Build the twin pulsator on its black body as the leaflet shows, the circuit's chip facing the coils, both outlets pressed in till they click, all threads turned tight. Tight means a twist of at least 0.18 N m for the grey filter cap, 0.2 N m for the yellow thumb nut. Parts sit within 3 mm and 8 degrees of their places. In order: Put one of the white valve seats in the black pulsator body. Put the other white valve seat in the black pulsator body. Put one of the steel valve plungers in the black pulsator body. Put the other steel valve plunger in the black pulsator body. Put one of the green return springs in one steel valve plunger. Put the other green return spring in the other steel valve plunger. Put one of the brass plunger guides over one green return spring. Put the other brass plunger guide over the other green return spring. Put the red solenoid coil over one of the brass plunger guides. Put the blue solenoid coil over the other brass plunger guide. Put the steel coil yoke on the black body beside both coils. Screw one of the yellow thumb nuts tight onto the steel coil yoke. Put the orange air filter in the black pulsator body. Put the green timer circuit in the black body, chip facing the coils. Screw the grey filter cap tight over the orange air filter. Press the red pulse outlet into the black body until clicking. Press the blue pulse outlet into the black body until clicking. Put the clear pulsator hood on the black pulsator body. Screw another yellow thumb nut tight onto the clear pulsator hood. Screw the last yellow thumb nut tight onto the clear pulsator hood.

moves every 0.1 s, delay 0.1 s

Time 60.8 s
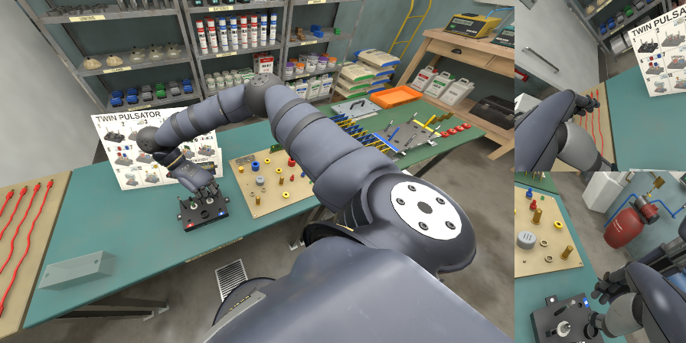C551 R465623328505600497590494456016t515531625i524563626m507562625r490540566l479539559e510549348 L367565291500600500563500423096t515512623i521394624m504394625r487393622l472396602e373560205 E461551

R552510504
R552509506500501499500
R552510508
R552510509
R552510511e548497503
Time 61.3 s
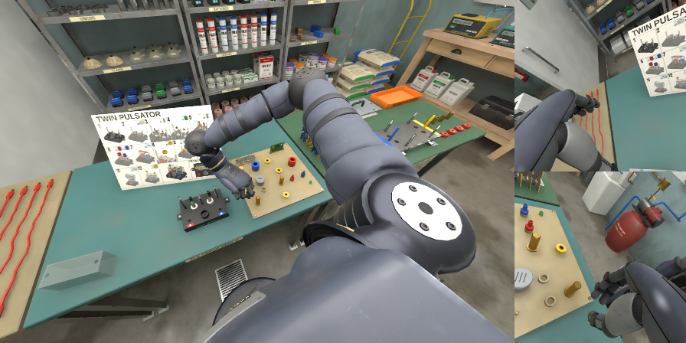C551 R494628332506600497589494455016t515531625i524563626m507562625r490540566l479539559e535549354 L367565291500600500563500423096t515512623i521394624m504394625r487393622l472396602e373560205 E461551

R551509513
R550509515
R550510516
R549510518500501500500
R549509520
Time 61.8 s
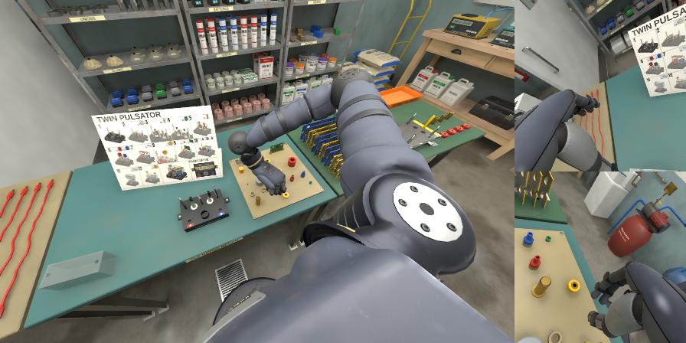C551 R520634340505600497589494455016t515531625i524563626m507562625r490540566l479539559e561550352 L367565291500600500563500423096t515512623i521394624m504394625r487393622l472396602e373560205 E461551

R548509522
R547509522500500499500
R547509522
R548509522
R544511520
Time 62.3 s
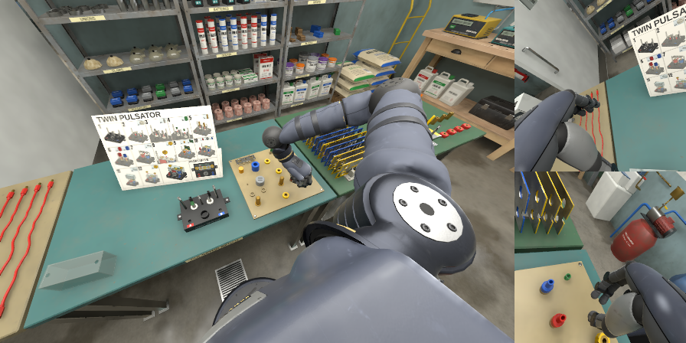C551 R546639353506600496589493454016t515531625i524563626m507562625r490540566l479539559e582552344 L367565291500600500563500423096t515512623i521394624m504394625r487393622l472396602e373560205 E461551

R536513517
R523511512
R510505505
hold
hold
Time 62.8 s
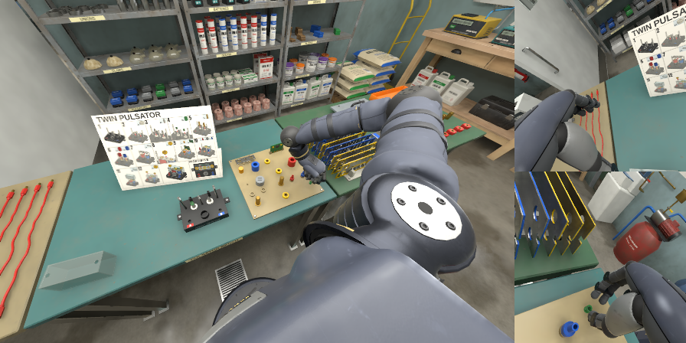C551 R557643358506600497589493454016t515531625i524563626m507562625r490540566l479539559e588553340 L367565291500600500563500423096t515512623i521394624m504394625r487393622l472396602e373560205 E461551

hold
R499510501e496506502
R499518501e493510504
R500514501500500499500e495508503
hold
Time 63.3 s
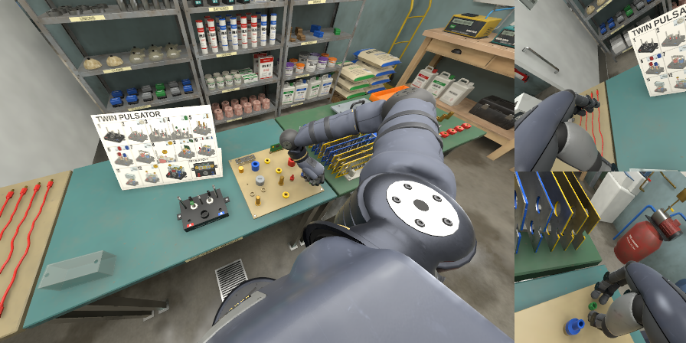C551 R557648358507600497589493454016t515531625i524563626m507562625r490540566l479539559e586555341 L367565291500600500563500423096t515512623i521394624m504394625r487393622l472396602e373560205 E461551

R500500499
hold
Rt500505500i500495500m500495500
Rt500506500i500494500
Rt500506500i499493500m500494500
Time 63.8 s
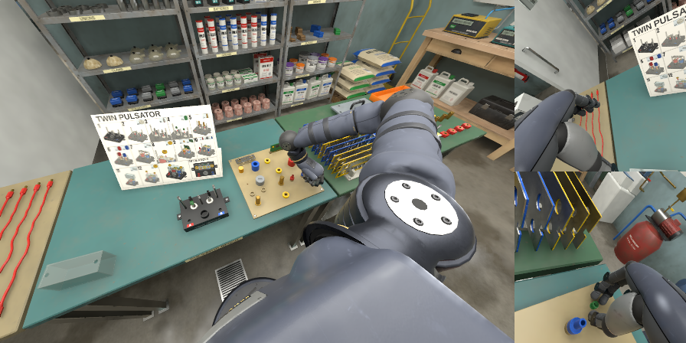C551 R557648358507600497589493454012t515533625i524560626m507560626r490540566l479539559e586555342 L367564291500600500563500423096t515512623i521394624m504394625r487393622l472396602e373560205 E461551

Rt500506500i499493500m500494500
Rt500501500i500498500m500494500
Rt501503499i500496499m500499499
Rt501507498i499495498m500499499r500500499l500500499
Rm500500499r500500497l500500498
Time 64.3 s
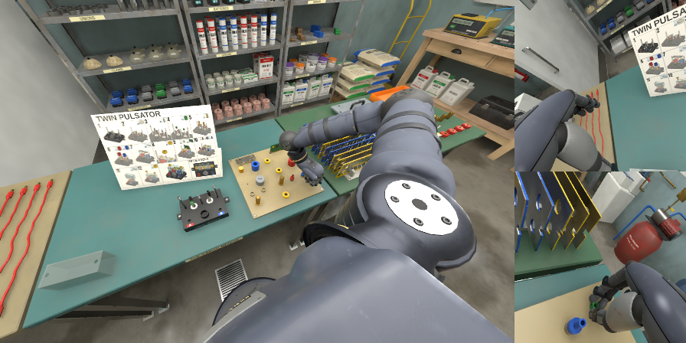C551 R557647358507600497589493454004t515536625i525556626m507554625r490540566l479539559e586555342 L367564291500600500563500423096t515512623i521394624m504394625r487393622l472396602e373560205 E461551

R499499500t501508498i499495498m500498499l500500497
R495490499r500500497
R487481497
R472479493t502506498r499501498l500501499
R458483490
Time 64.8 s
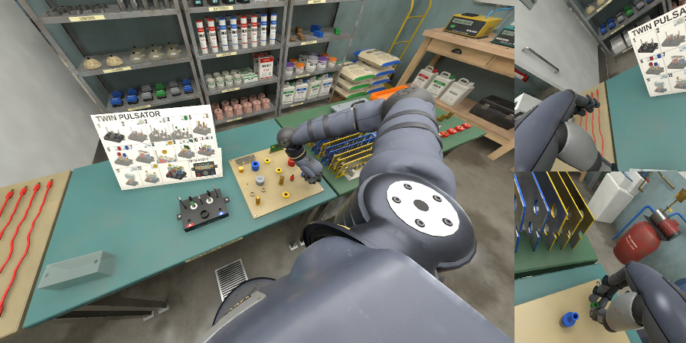C551 R550641356507600497589493454002t514537625i525556626m507554625r490540562l479539556e584554343 L367564291500600500563500423096t515512623i521394624m504394625r487393622l472396602e372560205 E461551

R451485488500500500500
R450486488
R450485488e463496516
R451485488e459494515
R451485488
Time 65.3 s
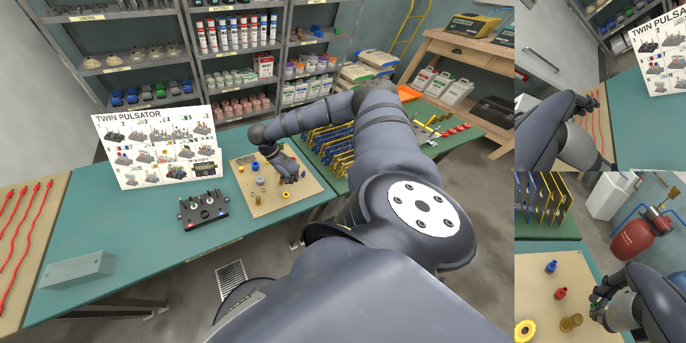C551 R524633350507600497589493454003t515537625i525556626m507554625r490541561l478540556e565553351 L367565291500600500563500423096t515512623i521394624m504394625r487393622l472396602e373560205 E461551

R450486489
R450486488
R451486488
R451485488e457495503
R451485488e452486500 Le500499500
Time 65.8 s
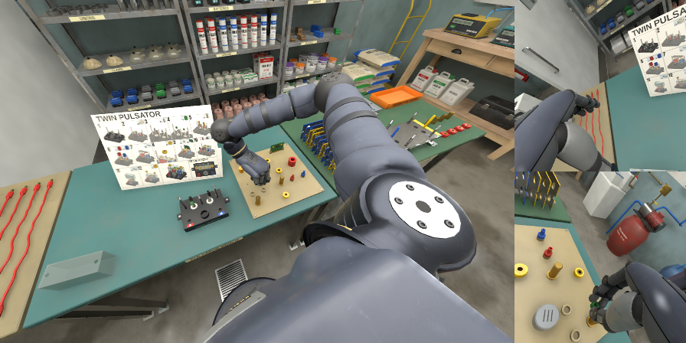C551 R498626343507600497589492454003t515537625i525556626m507554625r490541561l478540556e542552354 L367565291500600500563500423096t515512623i521394624m504394625r487393622l472396602e373560205 E461551

R451485488e452486497
R451485489500501500500e455492494
R451486488e452489490
R451486488e453488487
R450487489i498494498m500499500l501500499e453492484
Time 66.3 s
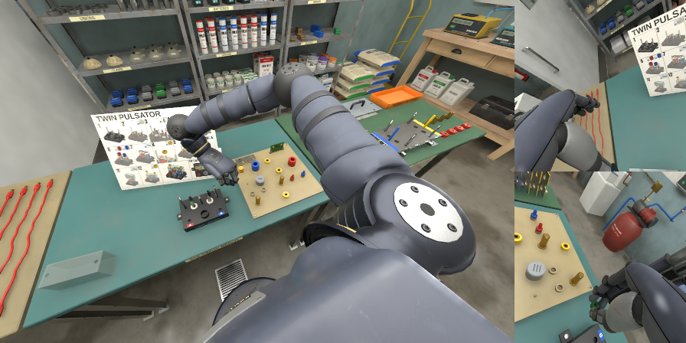C551 R471618337507600497588492453003t515537625i525556626m507554625r490541561l478540556e516545350 L367565291500600500563500423096t515512623i521394624m504394625r487393622l472396602e373560205 E461551

R453494489
R464513491
R477533495
R490542498
R498537500
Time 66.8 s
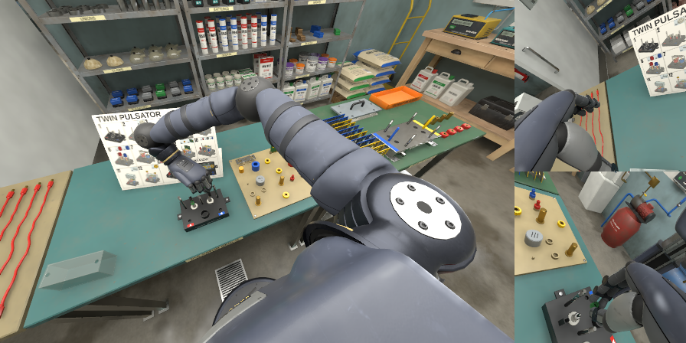C551 R455627333508600497588492454003t515537625i524556626m507554625r490541561l479540555e499553342 L367565291500600500563500423096t515512623i521394624m504394625r487393622l472396602e373560205 E461551

R500522500
R500507500
hold
hold
R501502499
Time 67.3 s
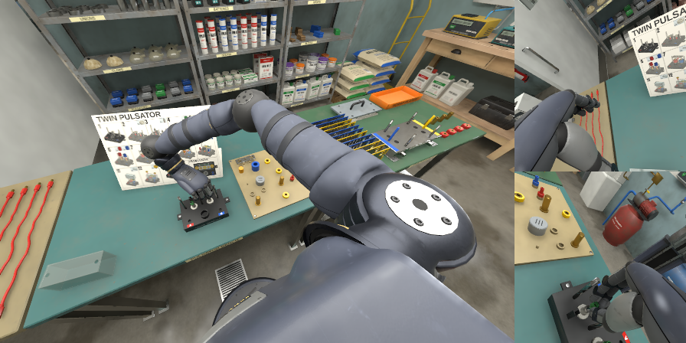C551 R454633333507600497588492454003t515537625i524556626m507554625r490541561l479540555e498556342 L367565291500600500563500423096t515512623i521394624m504394625r487393622l472396602e373560205 E461551

R501504499
R501506499
R500506499
R500507500
R500506500
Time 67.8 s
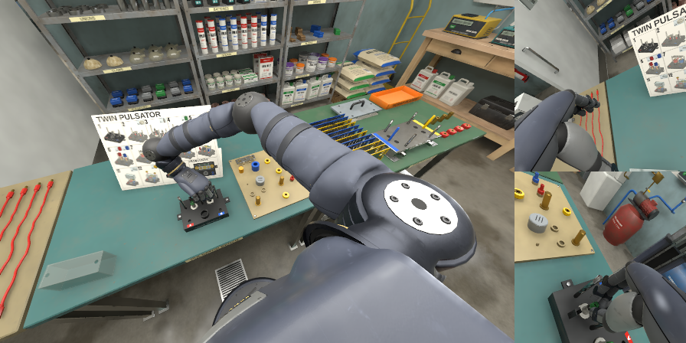C551 R455636332507600497588492454003t515537625i524556626m507554625r490541561l479540555e497558341 L367565291500600500563500423096t515512623i521394624m504394625r487393622l472396602e373560205 E461551

hold
hold
hold
Rt501503499i499497499
Rt500499500i500499500m500499500
Rt500499500i500502500m500502500
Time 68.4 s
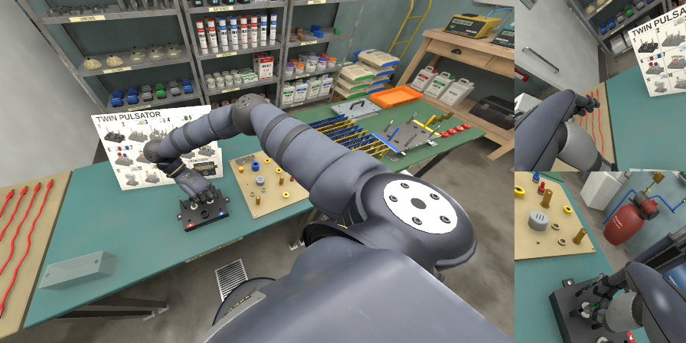C551 R455637332507600497588492454003t514536625i524556626m507554625r490541561l479540555e497559341 L367565291500600500563500423096t515512623i521394624m504394625r487393622l472396602e373560205 E461551

Rt500498500i500503500m500504500
Rt500497500i500504500m500505500
Rt500493500i500508500m500509500r500500501l500500501
Rt501493500i499508500m500509500r500500502l500500502
Ri499505499l500500503
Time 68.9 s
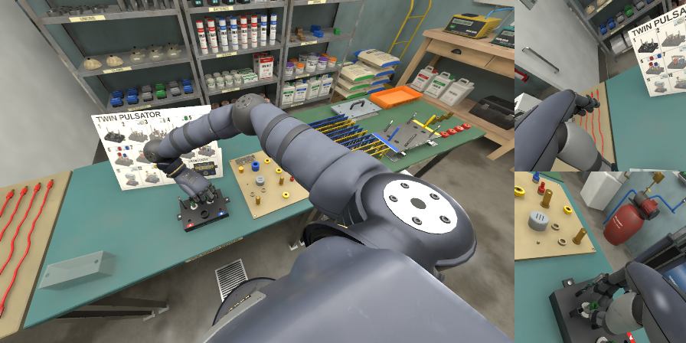C551 R455637332507600497588492454016t514531625i525563626m507561625r490541561l479540555e497559341 L367565291500600500563500423096t515512623i521394624m504394625r487393622l472396602e373560205 E461551

Rr500500502l500500502
Rr500500502l500500502
Rr500500502
Rr500500502
R501494500l501499501
R501482500r500499501
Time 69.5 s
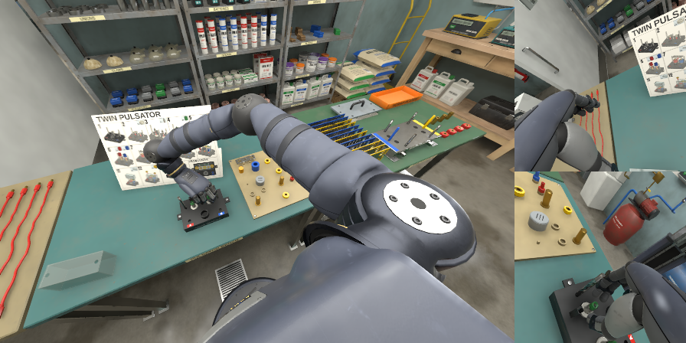C551 R455636332507600497588492453023t515527625i524566625m507566625r490541565l478540559e498558341 L367565291500600500563500423096t515512623i521394624m504394625r487393622l472396602e373560205 E461551

R500467500
R500455500
R511461499501501500500
R529478499501502501500
R544497500500503502500e542486518
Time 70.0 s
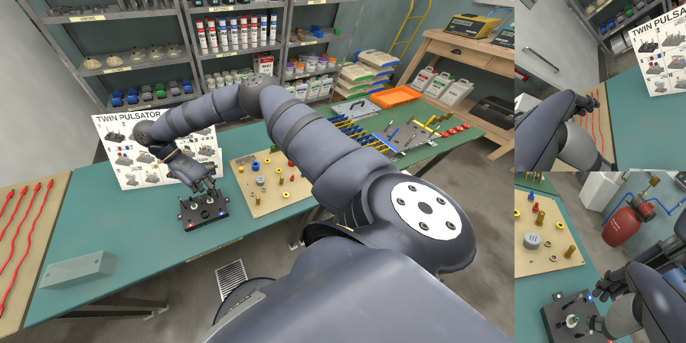C551 R458619332506600498588493453024t515527625i524566625m507566625r490540566l479539559e502549344 L367565291500600500563500423096t515512623i521394624m504394625r487393622l472396602e373560205 E461551

R550508501500503502500e546493517
R551513501500503501500
R550515500500503501500
R550516499500503501500
R549515500501503501500
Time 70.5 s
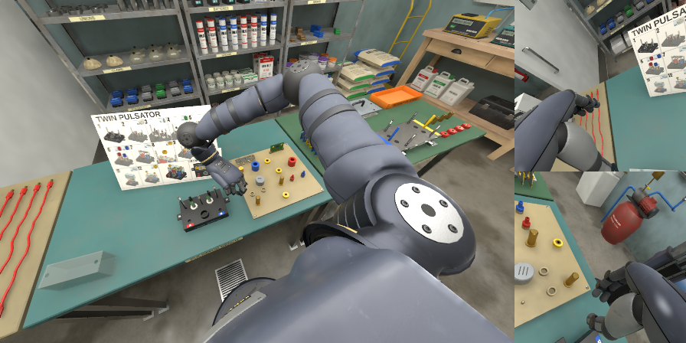C551 R487625333503600499585497448024t515527625i524566625m507566625r490540566l479539559e532546354 L367565291500600500563500423096t515512623i521394624m504394625r487393622l472396602e373560205 E461551

R543517501
R531523500500502500500
R517521500500502500500
R506511500
hold
